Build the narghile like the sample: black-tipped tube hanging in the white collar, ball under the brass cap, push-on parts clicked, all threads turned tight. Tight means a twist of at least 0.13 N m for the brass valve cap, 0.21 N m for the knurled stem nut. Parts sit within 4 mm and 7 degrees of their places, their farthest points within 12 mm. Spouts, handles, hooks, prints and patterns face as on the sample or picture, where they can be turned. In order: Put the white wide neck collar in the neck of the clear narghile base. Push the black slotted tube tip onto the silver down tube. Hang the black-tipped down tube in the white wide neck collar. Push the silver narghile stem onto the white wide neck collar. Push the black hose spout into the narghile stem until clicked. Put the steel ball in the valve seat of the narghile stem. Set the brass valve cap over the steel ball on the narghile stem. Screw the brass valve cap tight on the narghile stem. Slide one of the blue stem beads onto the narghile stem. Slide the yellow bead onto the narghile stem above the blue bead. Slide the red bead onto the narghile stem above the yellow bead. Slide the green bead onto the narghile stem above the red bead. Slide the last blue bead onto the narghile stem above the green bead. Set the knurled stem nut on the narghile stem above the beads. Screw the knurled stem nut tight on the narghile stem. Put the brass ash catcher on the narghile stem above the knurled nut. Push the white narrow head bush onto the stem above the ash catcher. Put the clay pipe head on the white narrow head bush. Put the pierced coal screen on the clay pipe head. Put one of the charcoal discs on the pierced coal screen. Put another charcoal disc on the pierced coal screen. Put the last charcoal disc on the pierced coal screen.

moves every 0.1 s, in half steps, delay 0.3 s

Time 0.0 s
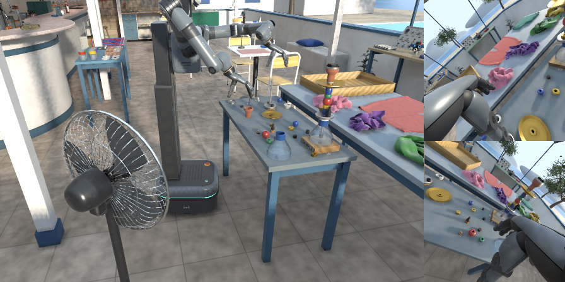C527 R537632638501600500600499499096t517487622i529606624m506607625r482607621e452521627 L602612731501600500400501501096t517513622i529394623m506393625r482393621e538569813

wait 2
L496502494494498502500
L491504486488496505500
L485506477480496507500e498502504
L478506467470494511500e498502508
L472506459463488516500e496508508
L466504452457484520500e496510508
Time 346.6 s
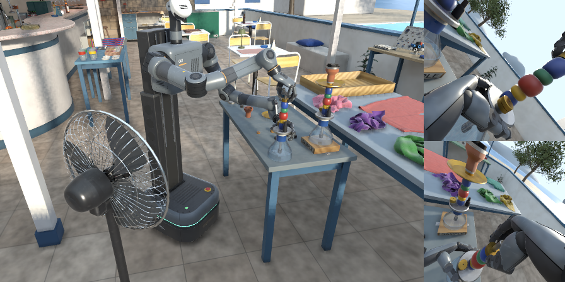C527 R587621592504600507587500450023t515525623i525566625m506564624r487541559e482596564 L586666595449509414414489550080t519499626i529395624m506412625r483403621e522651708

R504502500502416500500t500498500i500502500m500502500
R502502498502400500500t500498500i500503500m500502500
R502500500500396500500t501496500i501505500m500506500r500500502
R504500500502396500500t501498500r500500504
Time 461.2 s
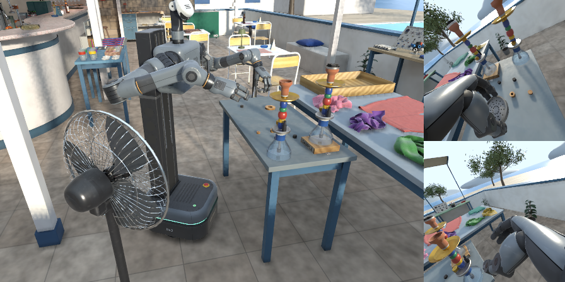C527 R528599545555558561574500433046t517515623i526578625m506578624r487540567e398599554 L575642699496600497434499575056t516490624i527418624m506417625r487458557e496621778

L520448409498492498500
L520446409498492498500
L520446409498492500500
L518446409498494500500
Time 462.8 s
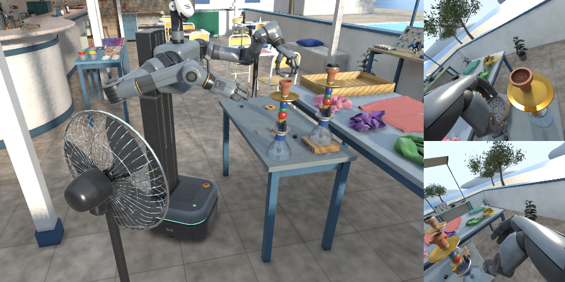C527 R528599545555558561574500433046t517515623i526578625m506578624r487540567e398599554 L590596618496600496417499555056t517490624i527418624m506417625r486457556e551596712

L499494470498498500500
L499500486500498500500
hold
hold
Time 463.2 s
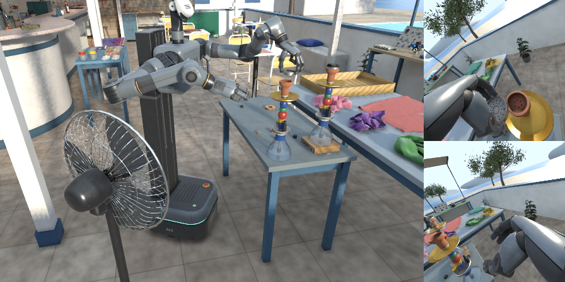C527 R528599545555557561574500433046t517515623i526578625m506578624r487540567e398599554 L591591604497600496414500551056t517490624i527418624m506417625r486457556e549587697

L498498502
hold
hold
hold
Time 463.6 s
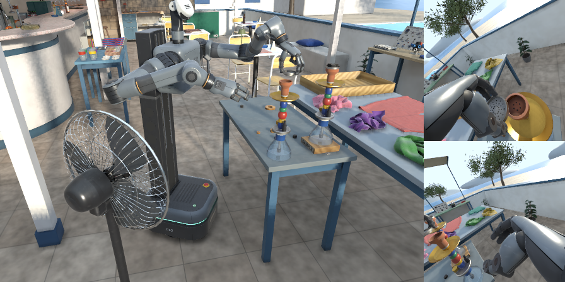C527 R528599545555557561574500433046t517515623i526578625m506578624r487540567e398599554 L591591603497600496414500551056t517490624i527418624m506417625r486457556e549587695

L493502486502500498500
L485502473504500498500t500487499
L474504461506500498500
R498500498 L472508457506500498500
L481514469
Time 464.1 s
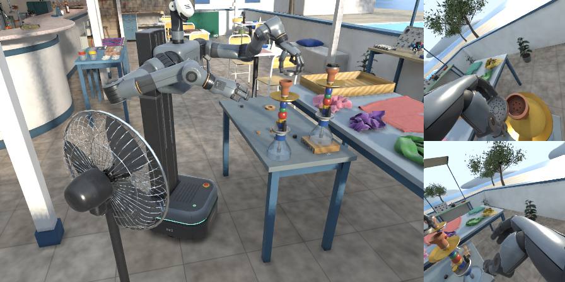C527 R528599545555558561574500433046t517515623i526578625m506578624r487540567e398599554 L590591602498600497414500551056t517490624i527418624m506417625r486457556e549587694

L491522486
R502498504 L498524500500500500500
L500520504t500490499i500504500m500506499
R500500502 L500510502t500497500i500501500m500502500
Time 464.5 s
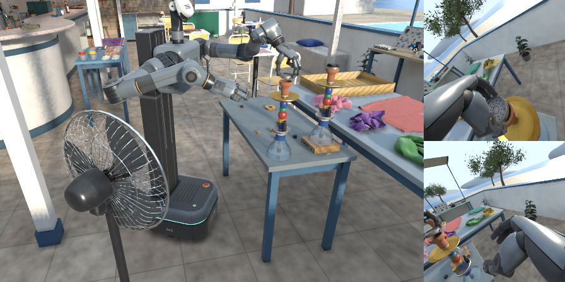C527 R528599545555557561574500433046t517515623i526578625m506578624r487540567e398599554 L585592595499600500414499551056t517490624i527418624m506417625r486457556e546585687

Lt500501500i500499500m500499500
Lt500501500i500499500m500499500
Lt500502500i500498500m500498500
Lt500502500i500498500m500498500
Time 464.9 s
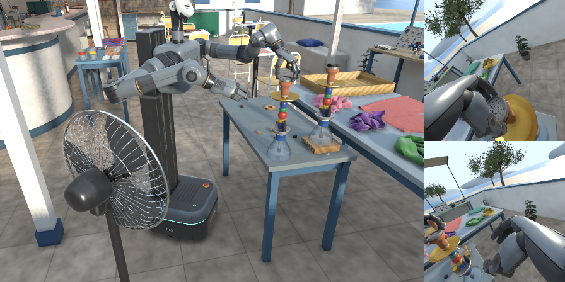C527 R528599545555558561574500433046t517515623i526578625m506578624r487540567e398599554 L585596594499600500414499551057t517491623i527418624m506416625r486457556e546587688

Lt500506500i501493500m500494500r500501502
Li501493500m500494500r500501505
Lr500501505
Lr500501505
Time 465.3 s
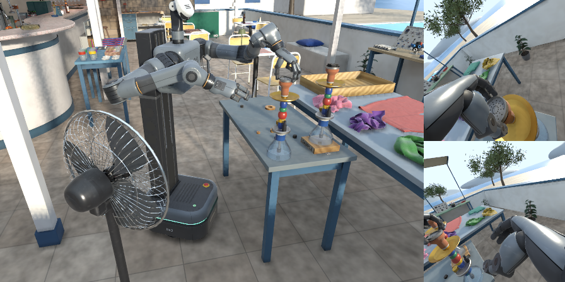C527 R528599545555557561574500433046t517515623i526578625m506578624r487540567e398599554 L585597594499600500414499551061t516493623i527416624m506414625r486457556e546587688

L502500500t500496500i500504500m500503500r500502507
Lt500494500i499506500m500505500
L500500498
Lt500496500i500503500m500505500
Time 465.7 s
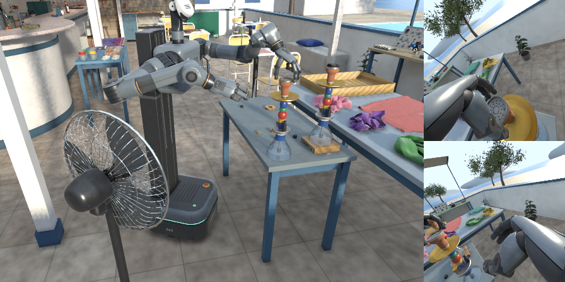C527 R528599545555557561574500433046t517515623i526578625m506578624r487540567e398599554 L585597594499600500414499551073t516498623i528409624m506408625r487458561e546587688

Lt500496500i500503500m500502499r500499500
Lt500499500i500501500m500502500
Lt500499500i500501500
Lt500501500i500498500m500499500
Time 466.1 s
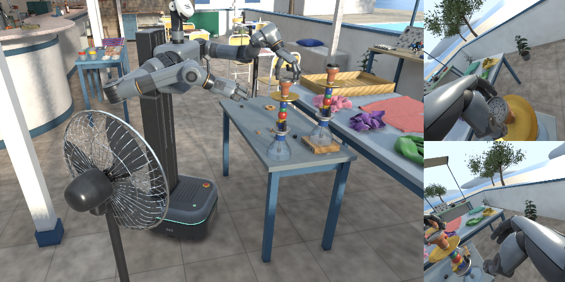C527 R528599545555557561574500433046t517515623i526578625m506578624r487540567e398599554 L585597594499600500414499551062t516492623i527415624m506413625r487460567e546587688

L500498500500498500500t500504500i500495500m500496500
Lt500506500i501493500m500494500
L500500500
hold
hold
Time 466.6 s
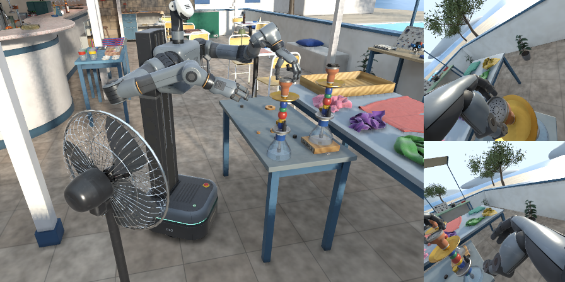C527 R528599545555557561574500433046t517515623i526578625m506578624r487540567e398599554 L585597594499600500413499550064t516493623i527413625m506412625r487459567e546587688

hold
L500484502
L502468504
L511460518500496500500
L522468535500490500500
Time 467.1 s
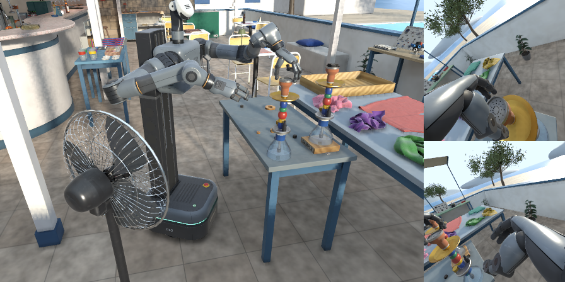C527 R528599545555557561574500433046t517515623i526578625m506578624r487540567e398599554 L585597594499600500413499550072t516497623i528409624m506408625r487459567e546587688

L532506553498486500500e514510539
L537546562498482500500e517532555
L537570562498480500500
L535578556498482500500
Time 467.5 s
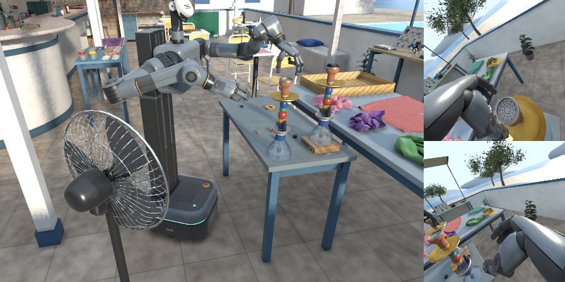C527 R528599545555557561574500433046t517515623i526578625m506578624r487540567e398599554 L587590597499600500412499547072t516497623i528409624m506408625r487459567e547584688

L528584549498482500500
L524586543498482500500
L522588539500482500500
L522588535500482500500
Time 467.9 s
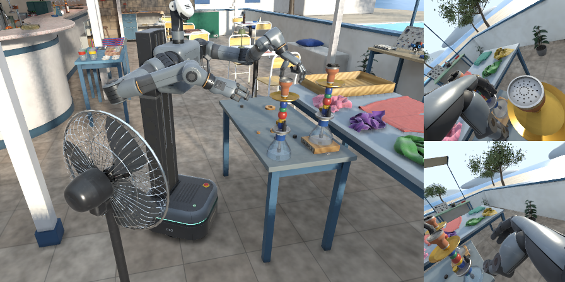C527 R528599545555558561574500433046t517515623i526578625m506578624r487540567e398599554 L596605612500600498406500533072t516497623i528409624m506408625r487459567e550593700

R500500500 L515578527498486500500
L511566524498488500500
L509546516500490500500
L504528508500494500500e498506506
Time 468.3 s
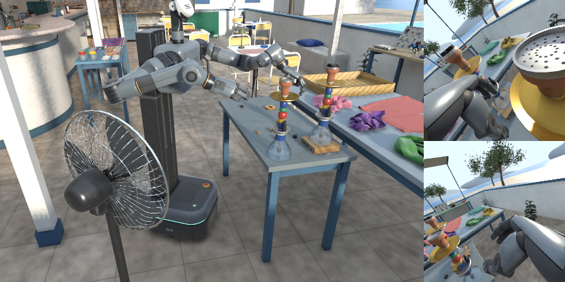C527 R528599545555557561574500433046t517515623i526578625m506578624r487540567e398599554 L601624620500600496402501520072t516497623i528409624m506408625r487459567e548604708

L502514504
L500504502
hold
hold
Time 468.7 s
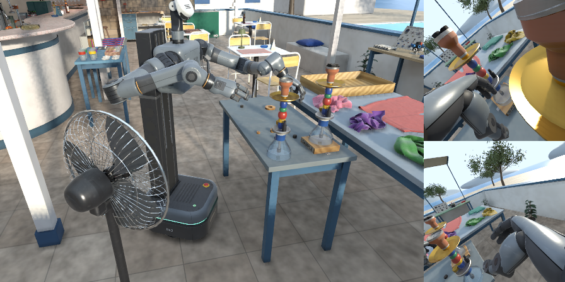C527 R528599545555557561574500433046t517515623i526578625m506578624r487540567e398599554 L603633622500600496401501514072t516497623i528409624m506408625r487459567e547609711

hold
hold
hold
L500498498
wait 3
Lt500501500i500499500m500501500
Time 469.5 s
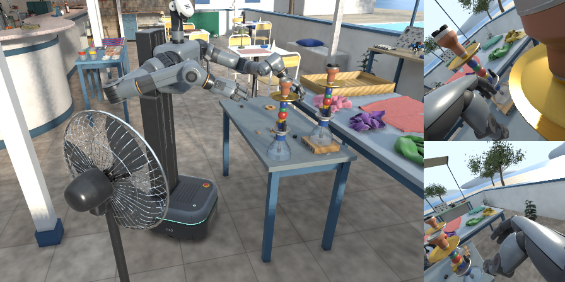C527 R528599545555557561574500433046t517515623i526578625m506578624r487540567e398599554 L603633622500600496401501514072t516497623i528409624m506408625r487459567e547609711

Lt500504500i500495501m500513497
Lt501509500i501491501m500535483
Lt500513499i501488499m500542464
Lt501512498i501491498m500533455
hold
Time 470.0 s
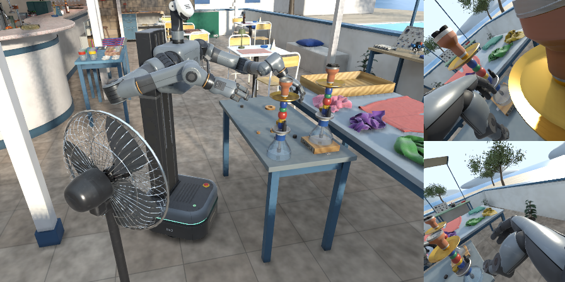C527 R528599545555557561574500433046t517515623i526578625m506578624r487540567e398599554 L603633622500600496401501514073t516500623i528406625m506416623r487459567e547609711

hold
Lt500501500m500501495
hold
hold
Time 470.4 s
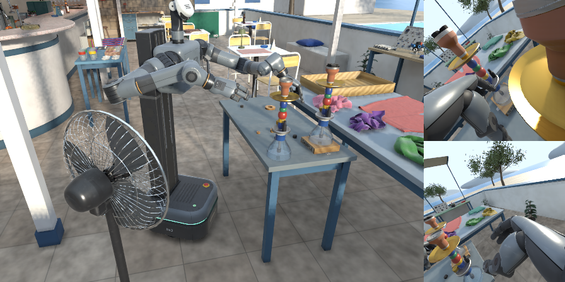C527 R528599545555557561574500433046t517515623i526578625m506578624r487540567e398599554 L603633622500600496401501514069t517513622i529398625m506455578r487459567e547609711

hold
L506514510t500495501i500504500
L513532521t499489502i499509500
L522554537498504502500t499489502i499510500
L530572547498506502500t500487501i500507499
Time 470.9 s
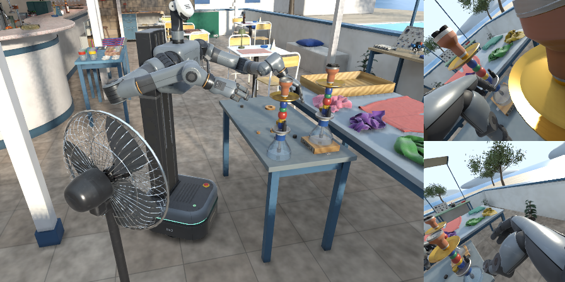C527 R528599545555557561574500433046t517515623i526578625m506578624r487540567e398599554 L603634622500600496401501514069t517513622i529398625m506456575r487459567e547609711

L535582554498506500500t500488500i499507499
L535586556498506500500t500490500i499510500
L535588556498506500500t500490500i499511500e484522543
L537590556498506500500t500499500i500501500e484518537
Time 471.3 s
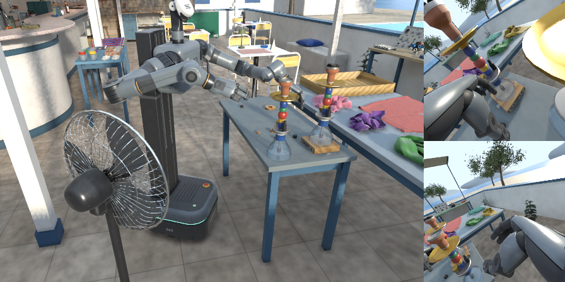C527 R528599545555557561574500433046t517515623i526578625m506578624r487540567e398599554 L608647631499600495401500517050t517499624i528410625m506456575r487459567e545614718

L535590554496508500500t500495500i500503500m500500499r500500499
L532588551496508500500t500502500i500502500m500501500r500501500
L528582541t500499500i500504500
L521572529498504498500t500498500i500504500
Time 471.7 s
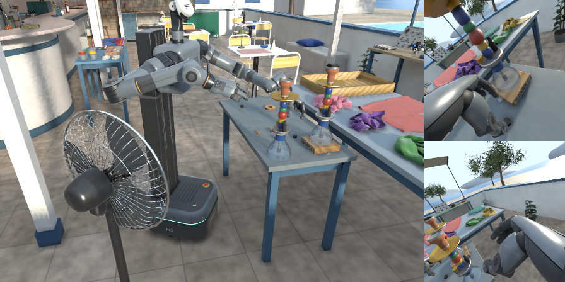C527 R528599545555557561574500433046t517515623i526578625m506578624r487540567e398599554 L615664641498600494402499521036t517490624i527419625m506456575r487459567e541619726

L511554514
L504534502500502500500m500499500
L502516498t500497500
Lt500500499i500501500
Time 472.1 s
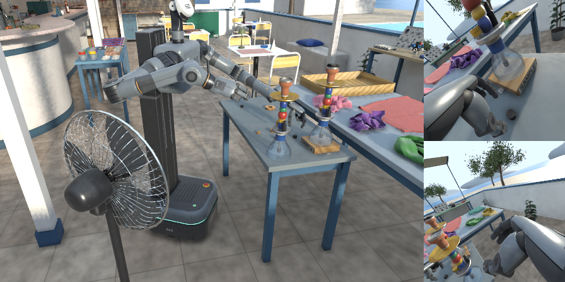C527 R528599545555558561574500433046t517515623i526578625m506578624r487540567e398599554 L622684651498600492403500526033t517489624i526422625m506457575r487460567e538624728

L500498502t500496499i499505499m500500499r500500499
Lt500498500i500500499m500501500r500499500
Li500499500
Lr500500501
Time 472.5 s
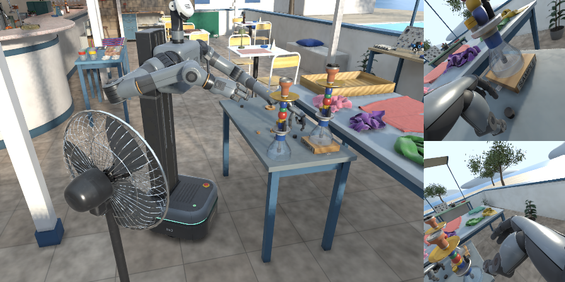C527 R528599545555557561574500433046t517515623i526578625m506578624r487540567e398599554 L622687651497600492404500527030t517487624i526423625m506456575r487460567e538625727

hold
Lm500499500
L500502498t500497500i500503500
L498514494
L496528490t500493499i499506499m500500498r500500498
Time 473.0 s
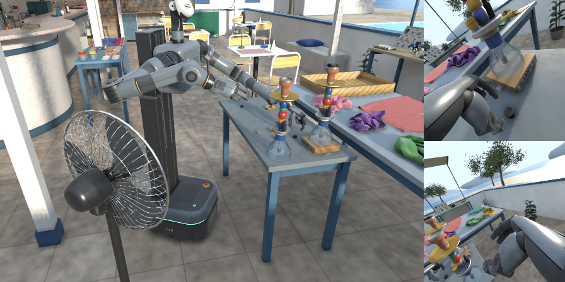C527 R528599545555557561574500433046t517515623i526578625m506578624r487540567e398599554 L622686651497600492404500527028t517485624i526423625m506457575r487460567e538625727

L495534488t500496500i500503500m500501500r500500499
L495534488t500496499i500504499
L498530494t500500501i500501500m500500501r500500501
L498524498t499500500
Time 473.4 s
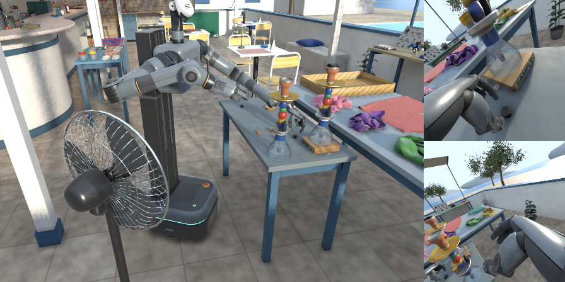C527 R528599545555557561574500433046t517515623i526578625m506578624r487540567e398599554 L622691649497600492404500526022t517480623i526428625m506456574r487460566e537627725

Lt500496500i500504500m500500499r500500499
L500504502t500499499i500500501m500499500r500499500
L500500500t501495499i500504499m500500499r500500499
Lt500500501i500499500m500500501r500500501
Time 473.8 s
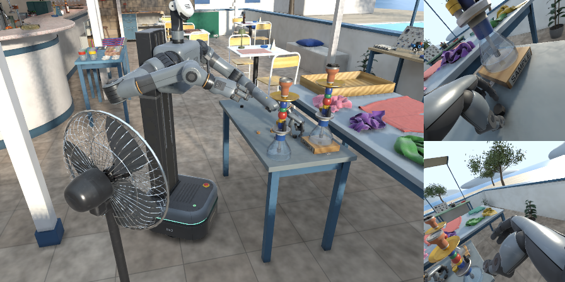C527 R528599545555558561574500433046t517515623i526578625m506578624r487540567e398599554 L621696648497600492404500527020t517479624i526429625m506456575r487460567e536629722

Lt500500501
hold
Lt500496500i500503501
Lt500494499i500504500
Lt500494500i500505500
Lt500495500i500506500
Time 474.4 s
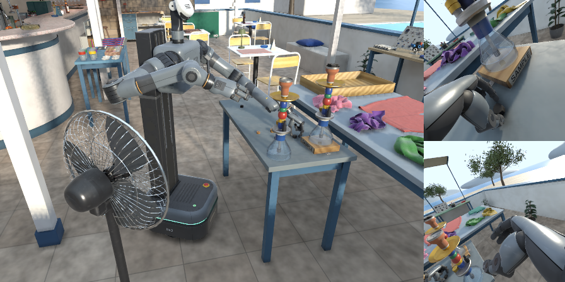C527 R528599545555557561574500433046t517515623i526578625m506578624r487540567e398599554 L621697648497600492404500527016t517476624i526431625m506456575r487460567e536629721

hold
Lt500498499i500503499m500500499
Lt501494498i500506498m500500497r500500498
Lt501490496i499509496r500500497
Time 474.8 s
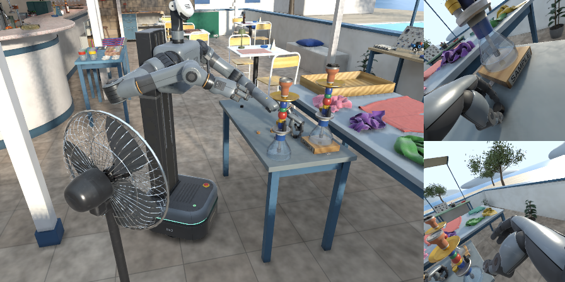C527 R528599545555557561574500433046t517515623i526578625m506578624r487540567e398599554 L621696648498600492404500527009t517471624i525435625m506456575r487460567e536629721

Lt501490497m500500497
Lt501489498i499510497m500500497r500500497
Lt502490498m500500497r500500497
Lm500500497
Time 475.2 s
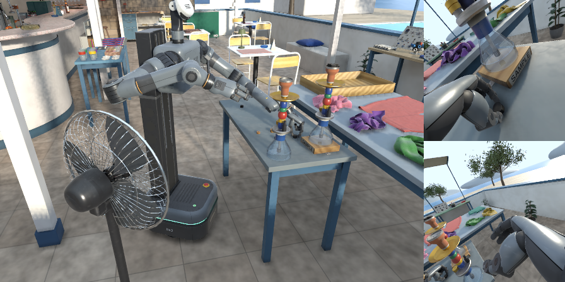C527 R528599545555557561574500433046t517515623i526578625m506578624r487540567e398599554 L621697648498600492404500527008t516470623i525436625m506456573r487460565e536629721

Li499511497m500500497r500500497
L500490500e506492508
L500474500m500500497r500500497
L498454498500502500500
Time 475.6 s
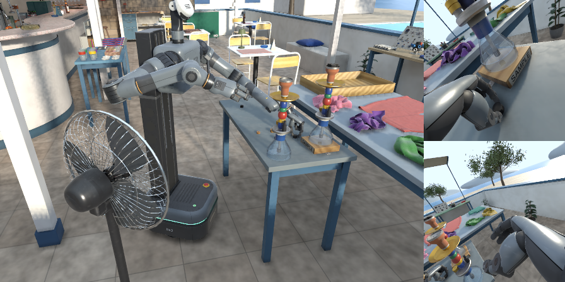C527 R528599545555557561574500433046t517515623i526578625m506578624r487540567e398599554 L621697648498600492404500527007t516470623i525436625m506456569r487460561e536629721

L491432488500504500500m500500497r500499498
L485414481500506500500
L481406473500508500500
L477404469500508500500t503490498m500499499r500499499e517468511
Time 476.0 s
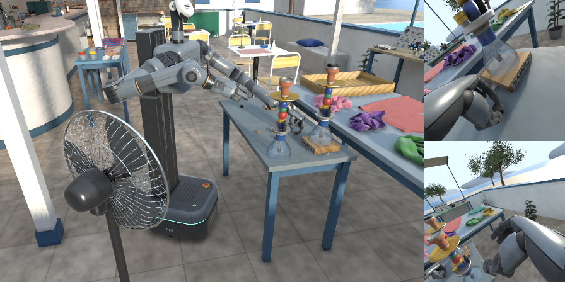C527 R528599545555557561574500433046t517515623i526578625m506578624r487540567e398599554 L621689647498600492404500527007t516470623i525436625m506456566r487460558e537627724

L474404465500508502500e518466505
L474404465500508502500e518466497
L474406465500508500500e518468493
L474406465500508500500
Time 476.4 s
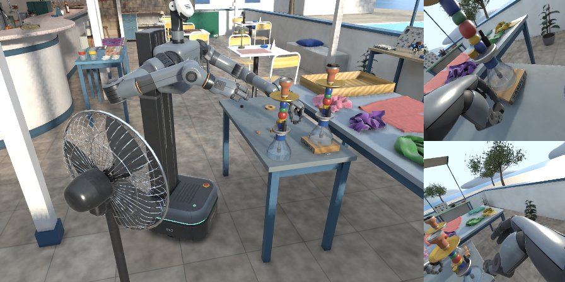C527 R528599545555557561574500433046t517515623i526578625m506578624r487540567e398599554 L616669641498600492405501533007t516470623i525437625m506456564r487458557e540621728

L472408463500508502500
L472406463500508502500
L472406463500508500500
L474406463500508500500
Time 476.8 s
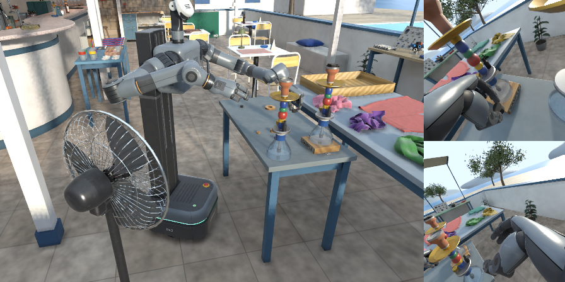C527 R528599545555557561574500433046t517515623i526578625m506578624r487540567e398599554 L610648634497600492408500538008t516470624i525437625m506455564r487458557e544614727

L472408463500508500500
L472408461500508500500e517452469
L472408461500508502500
L472408461500508502500
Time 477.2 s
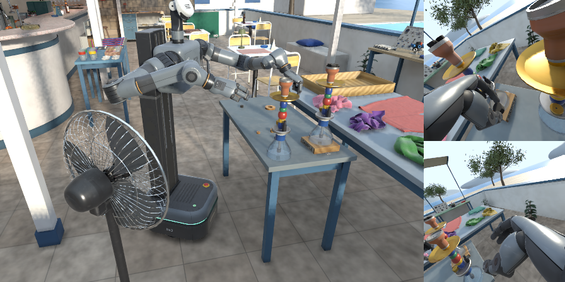C527 R528599545555557561574500433046t517515623i526578625m506578624r487540567e398599554 L605630627496600492410500543008t516470624i525437625m506455564r487458557e547607722

L470408461500508500500
L468408459500508500500
L468412457500508500500
L470420457500506500500
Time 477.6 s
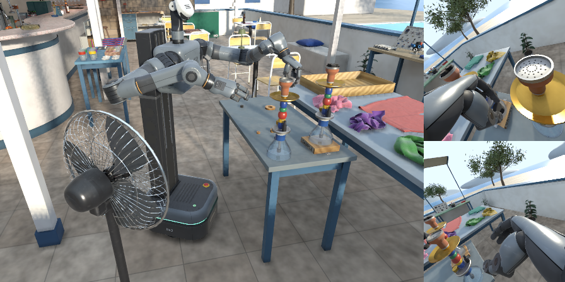C527 R528599545555557561574500433046t517515623i526578625m506578624r487540567e398599554 L599610618495600492412500548008t516470624i525437625m506455564r487458557e550597714

L472434459500506500500
L476456467
L483478475498502500500
L489494484498502500500
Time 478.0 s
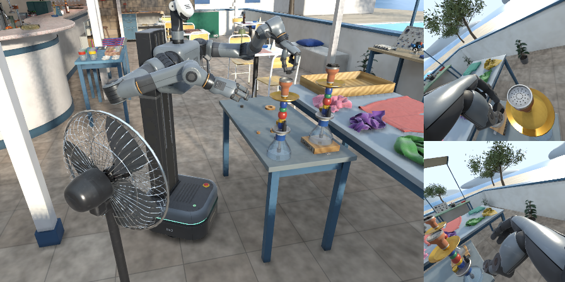C527 R528599545555557561574500433046t517515623i526578625m506578624r487540567e398599554 L592591609495600493415500553008t516470624i525437625m506455564r487458557e551586704

L496498494
hold
L500500500
Lt503489497i499510497r500499499
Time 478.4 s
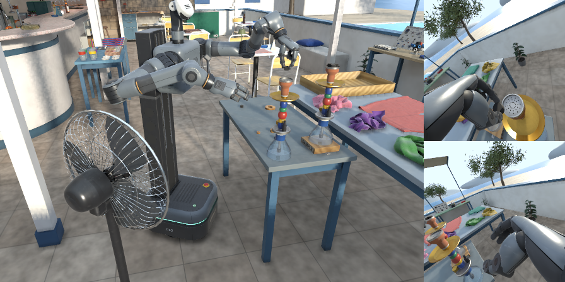C527 R528599545555557561574500433046t517515623i526578625m506578624r487540567e398599554 L587585603495600493417500555008t516470624i525437625m506455564r487458557e550582698

hold
hold
hold
L491506488502500500500
L483512477504500502500
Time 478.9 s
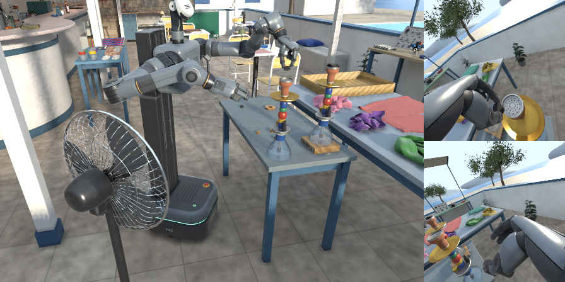C527 R528599545555557561574500433046t517515623i526578625m506578624r487540567e398599554 L587585603495600493417500555008t517470624i525436625m506455564r486457556e550582698

L483518475
L485524481
L494528492
L498528500e502510510
